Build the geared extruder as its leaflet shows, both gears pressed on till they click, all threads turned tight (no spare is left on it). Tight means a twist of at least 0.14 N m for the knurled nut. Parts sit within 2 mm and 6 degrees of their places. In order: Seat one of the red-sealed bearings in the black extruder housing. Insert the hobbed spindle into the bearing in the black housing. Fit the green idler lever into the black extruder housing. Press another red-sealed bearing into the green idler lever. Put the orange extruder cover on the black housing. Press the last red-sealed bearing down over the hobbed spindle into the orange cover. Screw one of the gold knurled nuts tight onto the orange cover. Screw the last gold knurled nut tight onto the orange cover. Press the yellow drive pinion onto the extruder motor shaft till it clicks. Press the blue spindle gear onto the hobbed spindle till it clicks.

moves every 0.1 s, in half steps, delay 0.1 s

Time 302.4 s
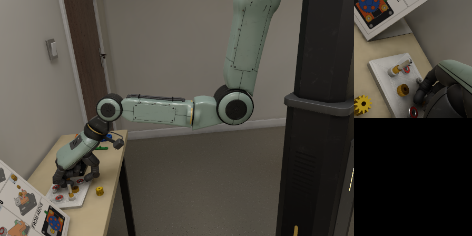C522 R419621422489597521411500455016t523531628i523580630m508552590r487548580e536567428

R502498499
Ri500501501
hold
hold
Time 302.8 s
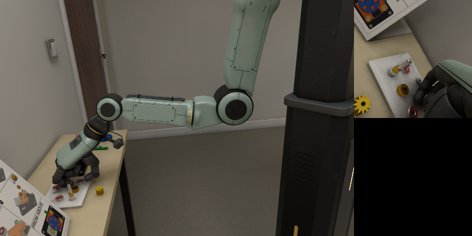C522 R419620422489597521411500455016t523531628i523580630m508552590r487548580e536567428

hold
R503500501i499501500
R503498501
hold
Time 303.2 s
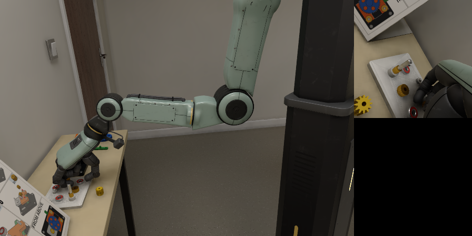C522 R419620421489597521411500455016t523531628i523581631m508552590r487548580e536567428

hold
R498498501499498498500i500499500
hold
R497498499500500500500
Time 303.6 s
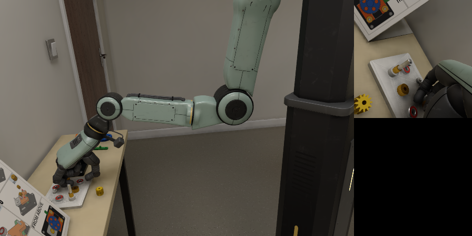C522 R419620422490597521411501454017t523531628i523581631m508552590r487548580e536567428

hold
hold
hold
Rt500503500i501496500
Rt500505500i501495500
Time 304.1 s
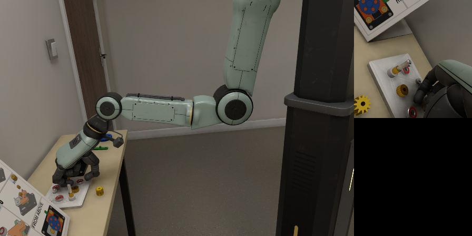C522 R419620421490597521411500454016t523531628i523581631m508552590r487548580e535567428

Ri501495500
Ri500495500
Rt499502500i500495500
Ri500495500
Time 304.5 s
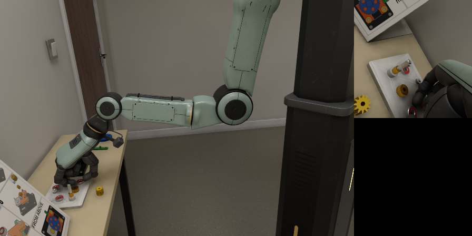C522 R419620421490597521411500454007t523537628i524573631m508552590r487548580e535567428

Rt500503500i501495500
Rt500500499i500498499
Rt501506497i501494496m500500497r500500497
Rt502511495i502490494m500499496r500500496
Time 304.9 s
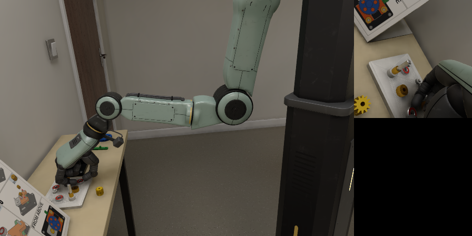C522 R419620421490597521411500454007t522536629i524571631m508552589r487548579e535567428

Rt501512495i502489494m500500496
Rt501514494i502488494m500500496r500500496
Rm500500496
R500500500m500500496r500500497
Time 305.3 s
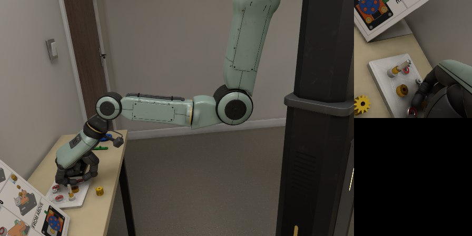C522 R419620421490597521411501454006t522537629i524571631m508552583r487548574e535567428

Rm500500496r500501497
hold
R501484502m500500496r500501497
R499458503
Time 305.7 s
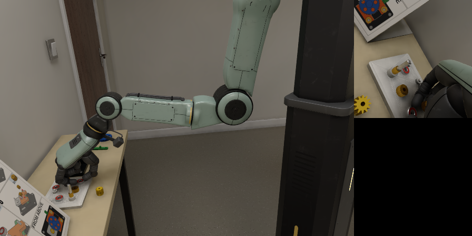C522 R419618422490597521411500454006t522537629i524571631m508552578r487550571e535567428

R491442521500508500500m500501498r500501497
R479442551500520500500
R468450574500526500500
R463458587500530500500m500501499r500501499
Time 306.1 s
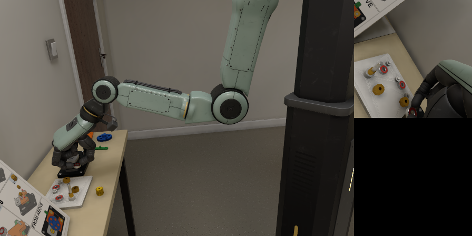C522 R415606431492597522406500466006t522537629i524571631m508553576r487551568e530566429

R462466592502532499500
R463470589502534499500
R470494573502528499500
R481534546502516499500
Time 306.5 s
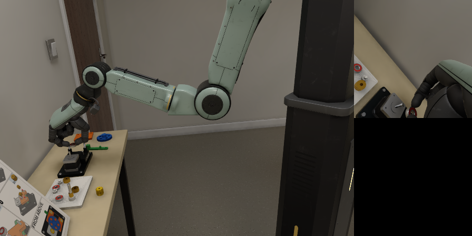C522 R407600449497597523401500487007t522537629i524571631m508554576r487551567e522564432

R491558523501508502500
R498556507
R502538499
R501516497
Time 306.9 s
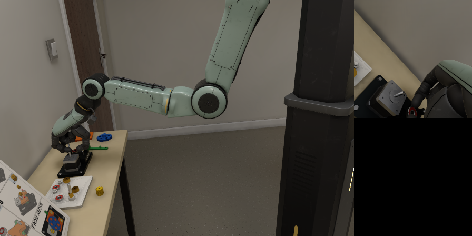C522 R406611454499597523400500493007t522537629i524571631m508554576r487551567e520563433

hold
hold
R499508496502500493500
R495514493504500488500
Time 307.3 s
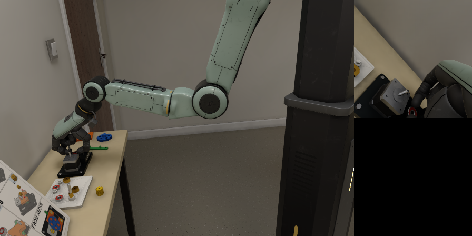C522 R406612454499597524400501493007t522537629i524571631m508554576r487551567e521563433

R496510495
hold
hold
hold
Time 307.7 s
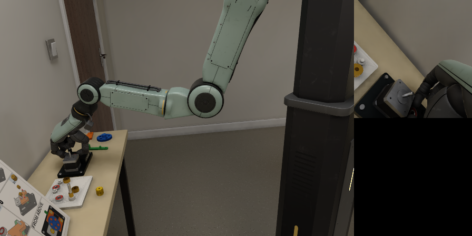C522 R405614453504597525400506493007t522537629i524571631m508554576r487551567e518562433

R500500500
hold
R500500500497500503500
R501500502492500507500
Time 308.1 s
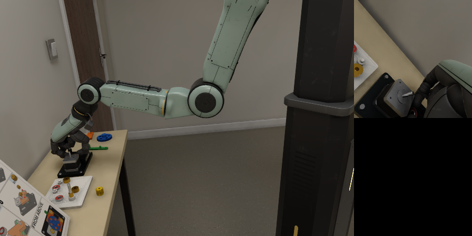C522 R405614453502597524400504493007t522537629i524571631m508554576r487551567e518563433

R503504501
R500508500
R499512498
R499510498
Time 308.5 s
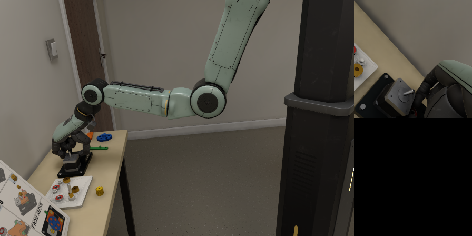C522 R405615453500598522400502493007t522536629i524571631m508554576r487551567e519563433

R500512500
R500500500
hold
Rt502514493
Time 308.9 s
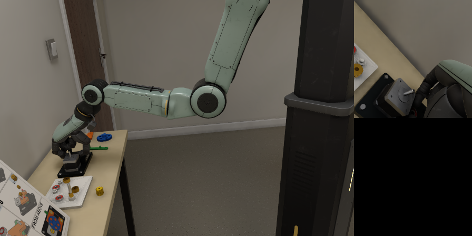C522 R405615453500598522400502493007t522536629i524571631m508554576r487551567e519563433

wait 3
Rt501508497i501494498
Rt500501500i500499500
R500502500t500499500i500501500
hold
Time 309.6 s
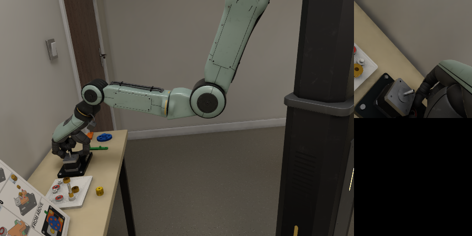C522 R405615453500598522400502493007t522536630i524571631m508554576r487551567e519563433

Rt500498500i500502500
Rt500498500i500502500
Ri499503500
Rt500501500i499503500
Rt500501500
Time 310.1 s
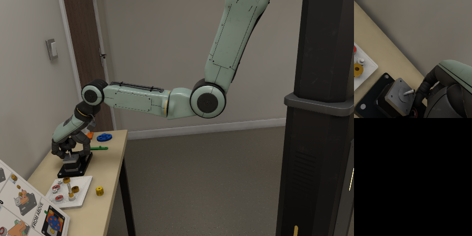C522 R405615453500598522400502493010t522534629i524574630m508554576r487551567e519563433

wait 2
Ri500500501
R500498500
hold
R500494500
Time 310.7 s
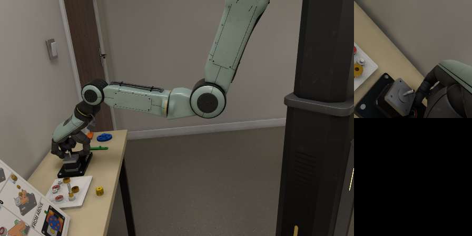C522 R405615453500598522400502493010t522535629i524575631m508554576r487551567e519563433

R500488500m500499502r500499502
R500488500t501501499i500501499m500499506r500498506
Rm500498509r500497507
R500498500m500499509r500498507
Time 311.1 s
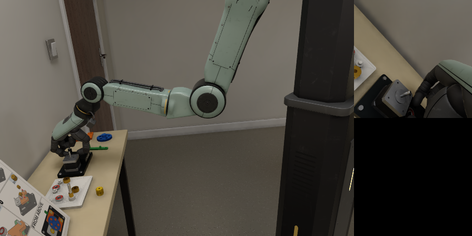C522 R405613453500598522400502493009t522536629i524575631m508553580r487550571e519563433

Rt500501500m500500507r500499506
Rr500500505
R501500502501504504500t500503500i500497500m500501503
R504500505504512509500t500504500i501495500
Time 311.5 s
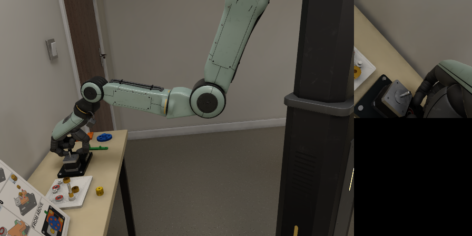C522 R405613453500598522400502493008t522537629i524576630m508552588r487548579e519563433

R507502506504518511500
R507502506504518509500t500502500i500497500
R504500505503512507500
Rt500499500i499500500
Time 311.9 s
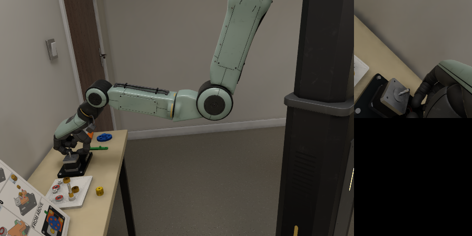C522 R406613454495597525400494506002t523541629i524571631m508553590r487548579e524564431

Rt500500499i500497499m500500499r500500499
Rt499500500i500499500m499500500r500500501
Rt500501500
Rr500500501
Rt500502500i500501500
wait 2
R501506502
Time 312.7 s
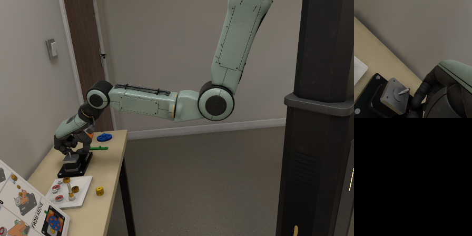C522 R406613454495597525400493506000t522542628i524570630m507553590r487548580e525564431

R501512502
R500516500
R500518500
R502524499i499501502
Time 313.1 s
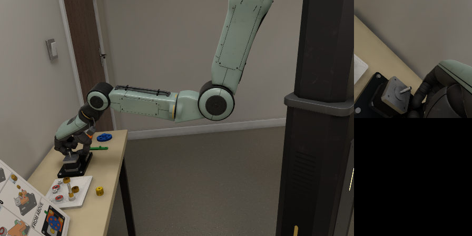C522 R406615455494597525400493506000t522543627i525569629m507553590r487548580e524564432

R502528499i500500501r500500499
R503532501t501502500i500498500m501500497r500501497
R504536500501500497500t501504500i500497500m501500496r500500496
R504540499m500500496r500500496
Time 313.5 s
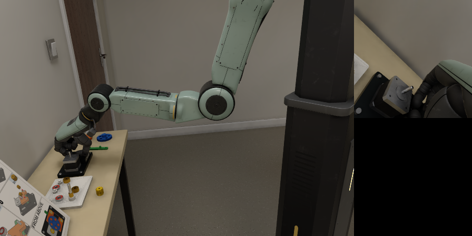C522 R406616455493597525401492506000t522545626i525568627m508553588r487549578e524564432

R506544498m500500496r500500497
R506544500m500500496r500500497
Rm500500496r500500497
Rm500500496r500501497
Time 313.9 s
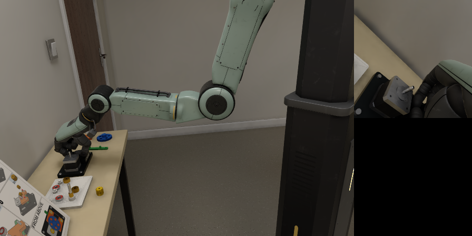C522 R405616455493597525401491506000t521548624i525566626m508553583r487549574e524564432

Rm500500496r500501497
R510540498r500500497
R510522498t501496504i499503504m500500501r500499501
R508504499t501491504i498508504m500500503r500499506
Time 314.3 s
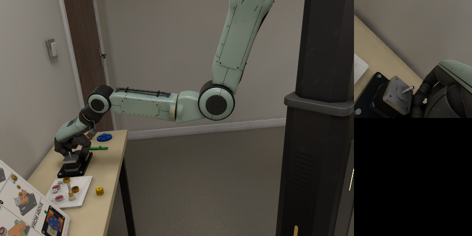C522 R405616455493597524401492506000t521549624i525566626m508553579r487549570e524564432

R506498500t501487505i498510504m500499509r500499507
R504494500t500488504i498510504m500500506r500500507
R504492499t500490502i499507502m500501505
R502488499t500495501i499502500m500500504
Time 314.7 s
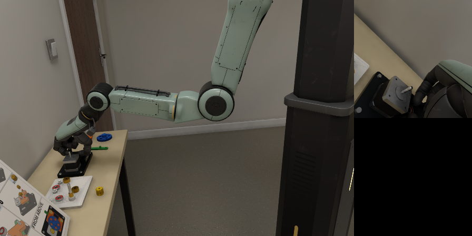C522 R406615455495597525400493506009t522537629i523577631m508552586r487548578e525565431

R498486501t500499500
R498490501t500502500i500499500
R500494500
hold
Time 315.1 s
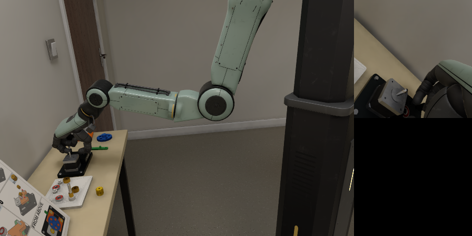C522 R406612455495597525400493506011t522535629i523577631m508552590r487548580e525565431

hold
hold
R501470497
R503444490498498505500
R511454468492490514500
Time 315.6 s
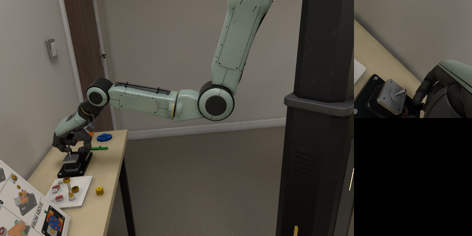C522 R406609454495597525400493506010t522536629i523577631m508552590r487548580e525565431

R520480445487484522500
R524496433485482527500
R524506429485480527500
R526512417490480523500
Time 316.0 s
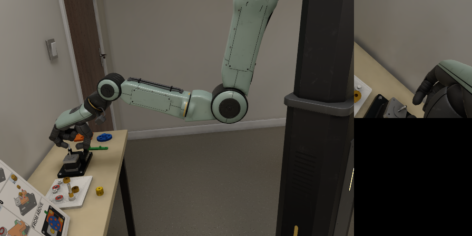C522 R409603444478596516402478497010t522536629i523577631m508552590r487548580e536567430

R527512404496482517500
R526512396508488503500
R523512397518492491500
R518510407522496485500
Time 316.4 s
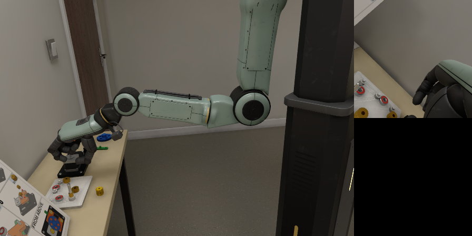C522 R415605423466593511407468485010t522536629i523577631m508552590r487548580e548568428

R513508422523498483500
R509504441518500485500
R508502459513500489500
R504502477506500493500
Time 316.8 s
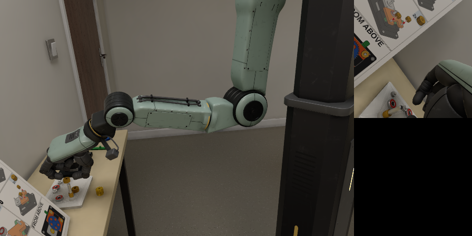C522 R419607406476593527404481479010t522536629i523577631m508552590r487548580e543568425

hold
hold
hold
R501514502
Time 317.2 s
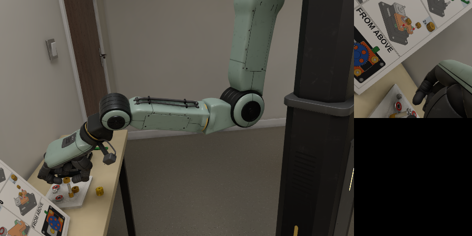C522 R419607403479593529403485479010t522536629i523577631m508552590r487548580e541568424

R501526502500498500500
R500528500
R500522500
R500512500
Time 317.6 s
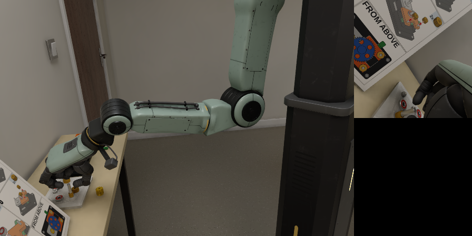C522 R419612403479593529404485478010t522536629i523577631m508552590r487548580e541568424

hold
hold
Ri500498500
Rt500504500i500495500
hold
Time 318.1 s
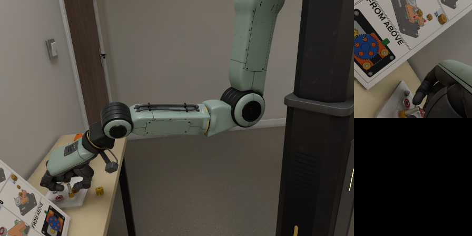C522 R419613403479593529404485478009t522536629i523576631m508552590r487548580e541568424

Ri501495500
Rt500502500i501495500
Ri501495500
Rt500503500i500495500
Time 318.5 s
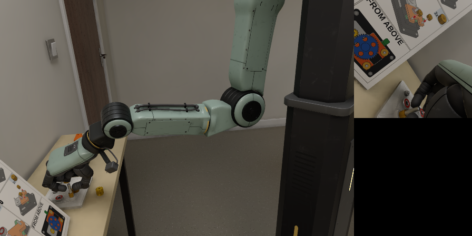C522 R419613403479593529404485478002t522540629i525569631m508552590r487548580e541568424

Rt500504500i500495500
Rt500504500i500495500
Rt500500499i500499499
Rt501502498i501497498m500500498r500500499
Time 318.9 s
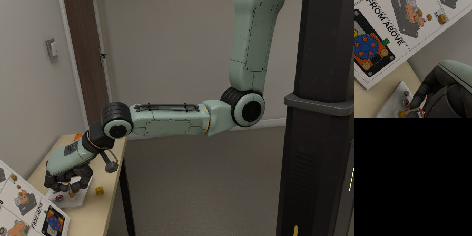C522 R419613403479593529404485478000t522542630i525565632m508552590r487548580e541568424

Rt501505496i501495496m500499496r500500496
Rt501506497
Rt501506498i501495498m500500496r500500496
Ri501495498m500500496r500500497
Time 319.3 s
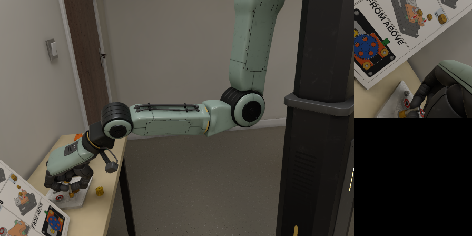C522 R419613403479593529404485478000t522543628i525565630m508551585r487548575e541568424

Rm500500496r500500497
Rm500500496r500501497
hold
R500494500m500500496r500501497
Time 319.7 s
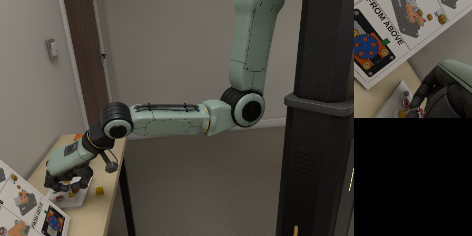C522 R419613403479593529404485478000t523543628i525565631m508552580r487549572e542568424

R500472500
R500448504m500501498r500501497
R494434524500498500500
R486432548500494500500m500502499r500501498
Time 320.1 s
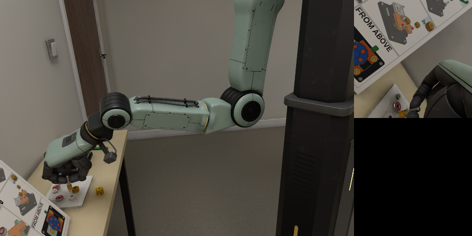C522 R419605404478593529404484478000t523543628i525565631m508552577r487550568e541568424

R480452572499490498500
R476476588499488498500
R474486595500486500500
R474488595501486502500
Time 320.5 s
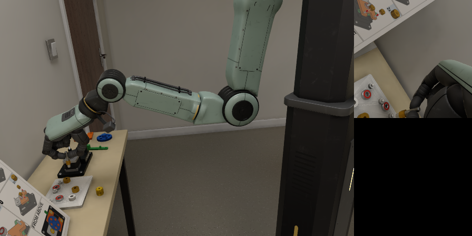C522 R414596421476593527406485470000t523543628i525565631m508554576r487551567e538567426

R474488594501488502500
R474488594502488499500
R474492595502488499500
R476502588502488499500
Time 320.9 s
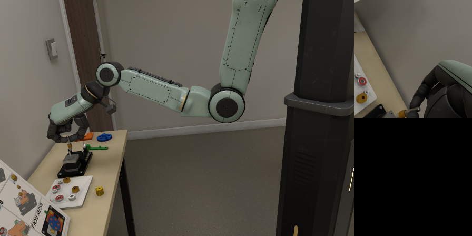C522 R408593442473593524410485460000t523543628i525565631m508554576r487551567e532566430

R484530560502492499500
R492556531
R499558509
R500544500
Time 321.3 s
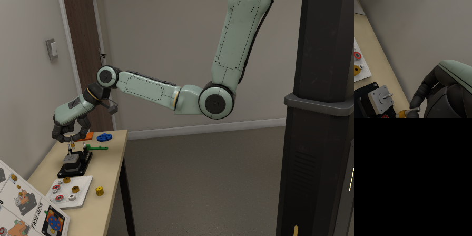C522 R404603454473593523412485456000t523543628i525565631m508554576r487551567e527565435

R502524499
R502508499
hold
R500500500500498500500
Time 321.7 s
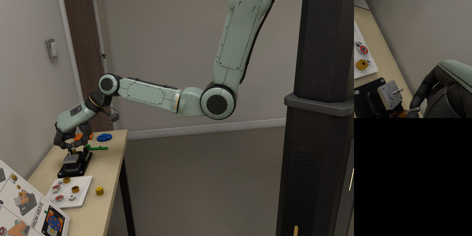C522 R405606454473593524412485456000t523543628i525565631m508554576r487551567e527565435

hold
hold
hold
R500502500
R497506499499500498500
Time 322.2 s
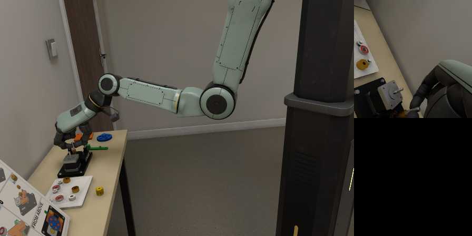C522 R405606454472593524412485455000t523543628i525565631m508554576r487551567e527565435

R497508499
R500508500
R500508500
R500508500
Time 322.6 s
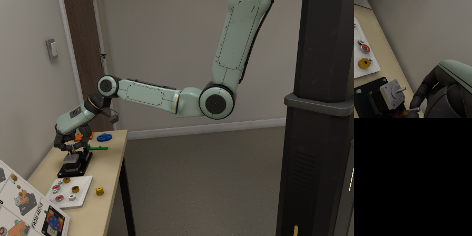C522 R404608454473593523412486455000t523543628i525565631m508554576r487551567e527565435

R500508500
R500508500
R500508500
R502506499
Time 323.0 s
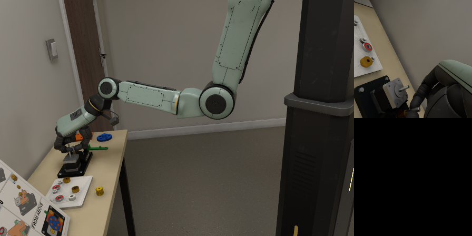C522 R404610454473593523412486455000t522543628i525565631m508554576r487551567e527565435

R502504499
R500504500
hold
hold
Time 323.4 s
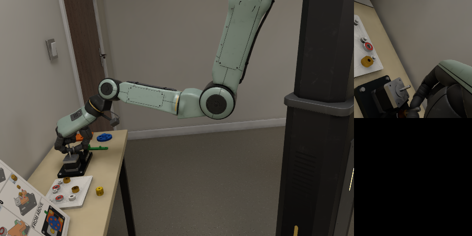C522 R404610454473593523412486455000t522543628i525565630m508554576r487551567e527565435

R500502500t500503499i500497499
Rt500500501i500499500
Rt500499500i500501500
hold
Rt500499499i500501499
R500500500t500499500i500501500
Rt501495500i500506500m500500501r500500501
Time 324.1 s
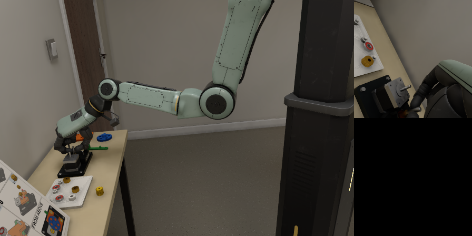C522 R404610453473594523412486455000t522541628i525567630m508554576r487551567e527565435

Rt501492500i499510500m500499506r500498506
Rt500494500m500500507r500497508
Rt499500500i499503500m500500507r500498508
R500482500497504499500t499500500i499502500m499500507r500500506
